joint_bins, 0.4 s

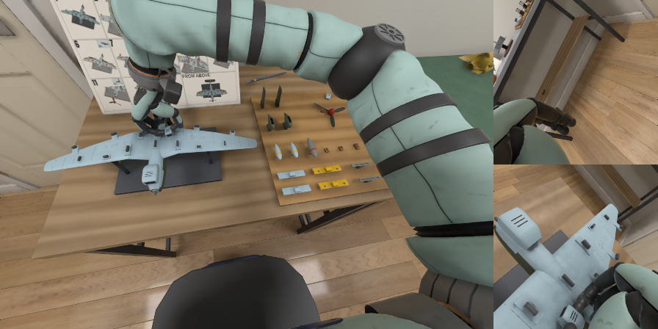R joints 110 28 -68 86 125 -93 22, 476 91 928, 1 -31 -95, 3 95 -31, 5, tips 14 26 90, 15 50 92, 5 38 53. L joints -66 55 56 142 78 -105 122, 147 556 814, -21 -1 -98, -15 -99 4, 81, tips 13 10 103, 18 -89 104, 3 -90 105. Torso joints 136. Base. Camera 211 -12 1224, 48 -13 -87, -18 -98 5

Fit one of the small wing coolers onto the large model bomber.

128 128 128 128 128 128 128 13 128 125 129 127 132 131 128 128 128 128 128 128 128 128 128 128 255 128 128 128 128 128 128 128 128 128 128 128 128 128
